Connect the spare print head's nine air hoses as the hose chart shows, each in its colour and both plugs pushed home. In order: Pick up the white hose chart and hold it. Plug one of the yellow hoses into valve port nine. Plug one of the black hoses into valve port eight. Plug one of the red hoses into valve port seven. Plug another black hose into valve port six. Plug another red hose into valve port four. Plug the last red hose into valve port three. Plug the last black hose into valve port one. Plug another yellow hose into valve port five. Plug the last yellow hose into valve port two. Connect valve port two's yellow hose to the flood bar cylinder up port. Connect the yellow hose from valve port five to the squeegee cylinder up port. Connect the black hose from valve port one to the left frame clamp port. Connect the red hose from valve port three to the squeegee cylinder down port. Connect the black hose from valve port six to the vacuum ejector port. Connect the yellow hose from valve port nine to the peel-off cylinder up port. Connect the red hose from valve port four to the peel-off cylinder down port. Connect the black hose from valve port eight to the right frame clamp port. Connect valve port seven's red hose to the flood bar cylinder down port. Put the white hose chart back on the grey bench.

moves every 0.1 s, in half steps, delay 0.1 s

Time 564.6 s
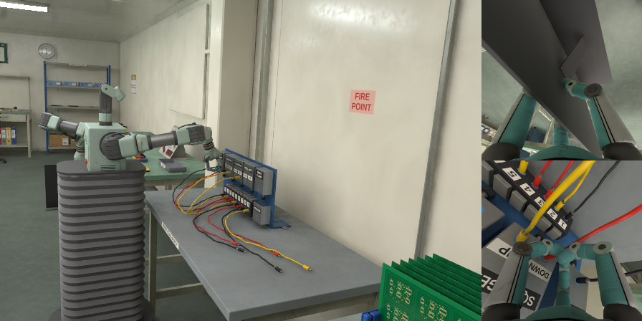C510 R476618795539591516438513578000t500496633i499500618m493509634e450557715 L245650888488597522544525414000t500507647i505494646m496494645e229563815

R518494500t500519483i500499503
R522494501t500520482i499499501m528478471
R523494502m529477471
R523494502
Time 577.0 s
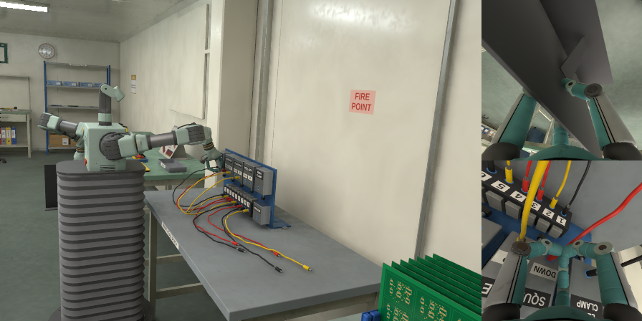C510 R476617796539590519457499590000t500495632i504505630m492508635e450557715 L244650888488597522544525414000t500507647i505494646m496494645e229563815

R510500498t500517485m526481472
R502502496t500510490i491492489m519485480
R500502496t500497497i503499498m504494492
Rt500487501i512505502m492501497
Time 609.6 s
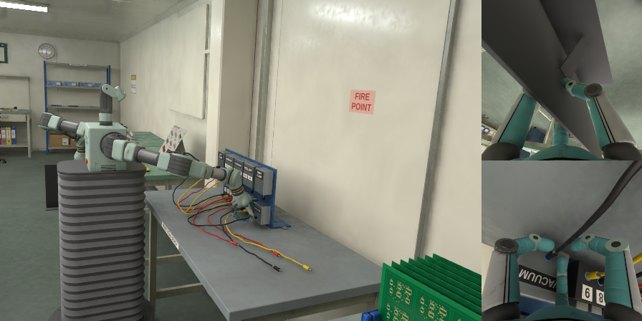C510 R519654706540590519454502589026t500479632i519510632m483510632e443582652 L245650888488597522544525414000t500507647i505494646m496494645e229563815

Ri499500500m498500501
R497490496
R490476493
R480456486499500502500
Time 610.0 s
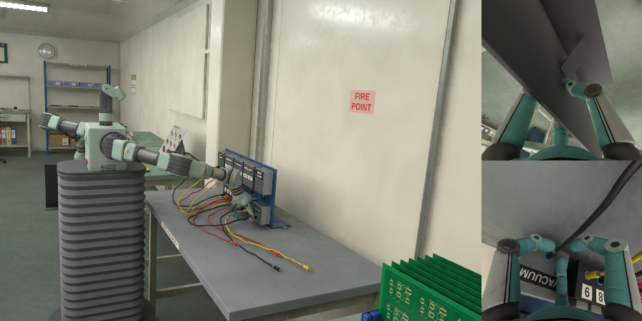C510 R519653706540590519454502589025t500480633i518510632m482510633e443582652 L245650888488597522544525414000t500507647i505494646m496494645e229563815

R469442481498500504500m501500500
R458430476498500508500t500495500i504502500m497502500
R446418473496500514500
R439410469495500515500
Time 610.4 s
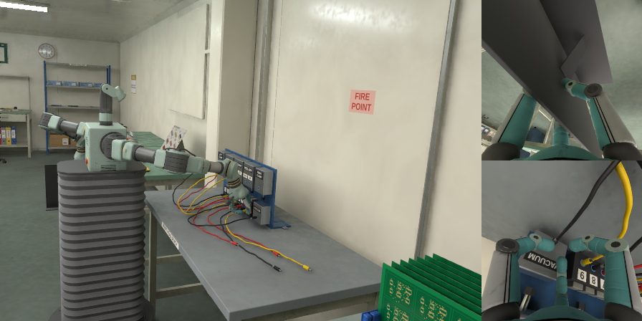C510 R512641702537591518454501589031t500476633i520512632m479512633e439576646 L245650888488597522544525414000t500507647i505494646m496494645e229563815

R436404468494500517500e474450466
R434402467495500515500
R434400467496500514500
R434398467496500509500
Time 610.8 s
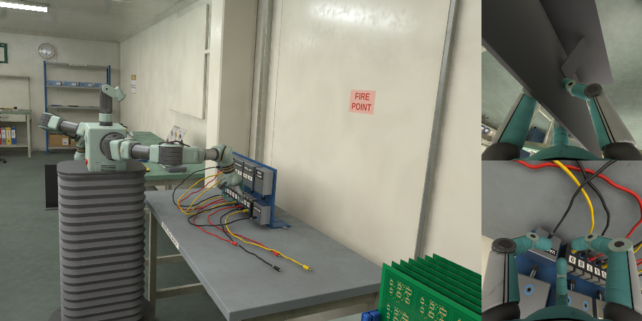C510 R502627698530594515454500589034t500475633i521512632m478512633e435570641 L245650888488597522544525414000t500507647i505494646m496494645e229563815

R435396465497500507500
R436398468
R440402468
R446416473
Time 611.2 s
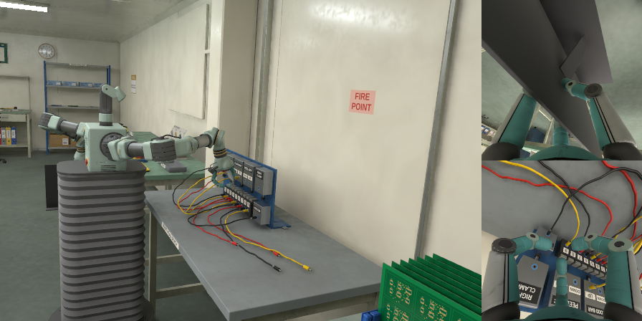C510 R491610693527595513454500589034t500475633i521512632m478512633e429564634 L245650888488597522544525414000t500507647i505494646m496494645e229563815

R458432476
R471454482
R485474491
hold
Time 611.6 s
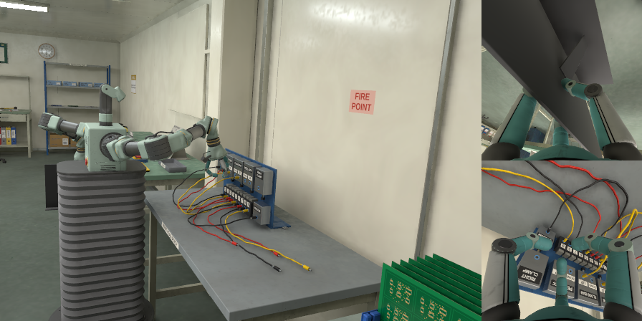C510 R484599689526596513454500589034t500475633i521512632m478512633e425562631 L245650888488597522544525414000t500507647i505494646m496494645e229563815

hold
hold
hold
R500498496
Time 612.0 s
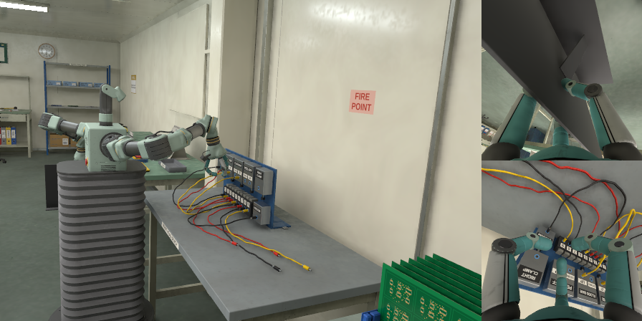C510 R484598689526596513454500589034t500475633i521512632m478512633e425561630 L245650888488597522544525414000t500507647i505494646m496494645e229563815

B500498500
B500493500
B500485500
B500476500
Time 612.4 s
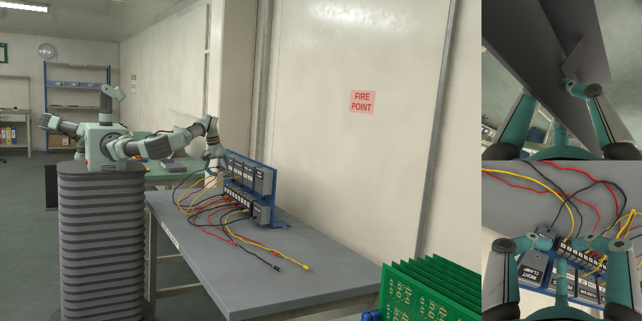C510 R485597688526596513454501589034t500475633i521512632m478512633e426561628 L246651886488597522544525414000t500507647i505494646m496494645e230563812

B500468500
B500461500
B500454500
B500449500
